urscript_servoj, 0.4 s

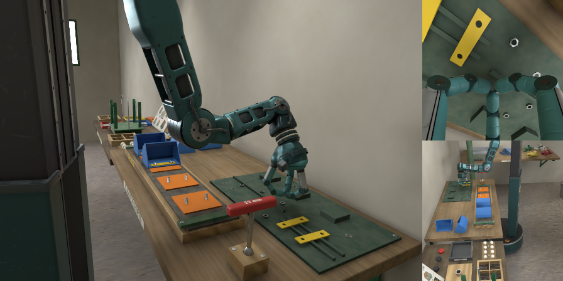R joints -22 13 89 -41 -99 -99, 455 75 906, 0 0 -100, -38 93 0, 10, tips 0 -12 136, 11 6 136, -13 7 136. Torso joints 804. Base. Camera 107 -558 1242, 20 95 -26, 98 -19 4
servoj([-0.3811, 0.2323, 1.5576, -0.7082, -1.7341, -1.7192])
rq_move(238)
set_thumb([0.000, -0.012, 0.136])
set_index([0.011, 0.006, 0.136])
set_middle([-0.013, 0.007, 0.136])
set_torso([0.804])
set_base([0.000, 0.000, 0.0000])

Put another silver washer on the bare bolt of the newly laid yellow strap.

servoj([-0.4034, 0.1909, 1.6351, -0.6735, -1.7299, -1.7849])
rq_move(244)
set_thumb([0.000, -0.011, 0.135])
set_index([0.010, 0.005, 0.135])
set_middle([-0.010, 0.005, 0.134])
set_base([0.000, 0.000, 0.0001])
